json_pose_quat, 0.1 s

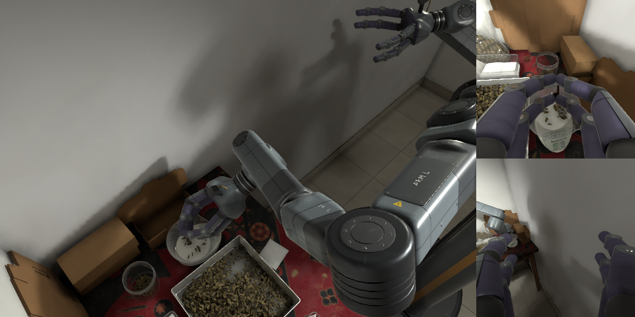R 462 -92 365, 58 80 -15, 81 -58 1, 151, tips 22 -87 176, 22 87 176, -22 87 176, -22 -87 176. L 423 653 142, 21 82 -53, 98 -20 8, 0, tips 22 8 175, 22 -8 176, -22 -9 177, -22 10 177. Camera 40 822 965, 45 -40 -80, -67 -74 0
{"right": {"position": [0.462, -0.092, 0.365], "rotation": [0.295, -0.675, -0.348, -0.580], "gripper": 0.151, "thumb": [0.022, -0.087, 0.176], "index": [0.022, 0.087, 0.176], "middle": [-0.022, 0.087, 0.176], "ring": [-0.022, -0.087, 0.176]}, "left": {"position": [0.423, 0.653, 0.142], "rotation": [0.278, -0.665, -0.568, -0.398], "gripper": 0.000, "thumb": [0.022, 0.008, 0.175], "index": [0.022, -0.008, 0.176], "middle": [-0.022, -0.009, 0.177], "ring": [-0.022, 0.010, 0.177]}}

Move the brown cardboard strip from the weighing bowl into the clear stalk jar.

{"left": {"position": [0.416, 0.654, 0.141], "rotation": [0.220, -0.581, -0.655, -0.430], "thumb": [0.022, 0.005, 0.174], "index": [0.022, -0.004, 0.174], "middle": [-0.022, -0.002, 0.174], "ring": [-0.022, 0.002, 0.174]}}
